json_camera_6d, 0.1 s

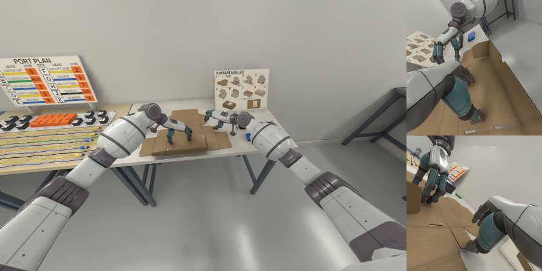R 51 -83 911, -40 31 86, -69 -72 -6, 53, tips 20 19 154, 30 93 154, 5 93 154. L -143 28 834, 0 70 71, -95 23 -22, 88, tips 22 -4 153, 30 -112 154, 6 -112 154. Base. Head -7 45. Camera 1482, 0 -71 -71
{"right": {"position": [0.051, -0.083, 0.911], "rotation": [-0.602, 0.621, -0.502, -0.692, -0.719, -0.060], "gripper": 0.053, "thumb": [0.020, 0.019, 0.154], "index": [0.030, 0.093, 0.154], "middle": [0.005, 0.093, 0.154]}, "left": {"position": [-0.143, 0.028, 0.834], "rotation": [0.313, 0.674, -0.669, -0.950, 0.226, -0.217], "gripper": 0.088, "thumb": [0.022, -0.004, 0.153], "index": [0.030, -0.112, 0.154], "middle": [0.006, -0.112, 0.154]}, "base": [0.000, 0.000, 0.000], "head": [-0.121, 0.786]}

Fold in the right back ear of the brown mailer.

{"right": {"position": [0.040, -0.090, 0.903], "rotation": [-0.581, 0.691, -0.429, -0.767, -0.642, 0.005], "gripper": 0.038, "thumb": [0.026, 0.025, 0.154], "index": [0.030, 0.093, 0.154], "middle": [0.005, 0.093, 0.154]}, "left": {"position": [-0.143, 0.036, 0.840], "rotation": [0.315, 0.668, -0.674, -0.949, 0.226, -0.219], "gripper": 0.085, "thumb": [0.024, -0.007, 0.153], "index": [0.030, -0.111, 0.154], "middle": [0.006, -0.114, 0.155]}, "base": [0.000, 0.000, 0.000], "head": [-0.120, 0.786]}
